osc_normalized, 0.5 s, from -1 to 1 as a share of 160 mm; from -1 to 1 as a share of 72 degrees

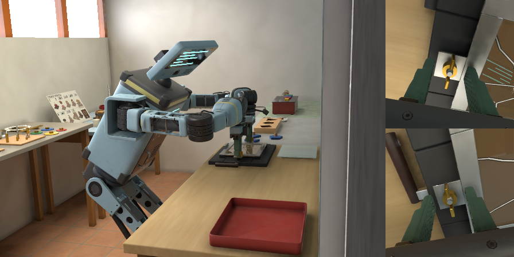R 482 -31 57, -1 2 -100, 2 100 2, 40. L 483 255 53, 1 0 -100, 0 -100 0, 40. Base. Camera 853 -1860 533, -29 94 -19, 96 29 -4

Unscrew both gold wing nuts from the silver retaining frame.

[-0.047, -0.040, 0.021, 0.007, -0.006, -0.014, 0.28, -0.054, -0.047, 0.026, 0.000, -0.001, -0.021, 0.28, 0.000, 0.000, 0.000]
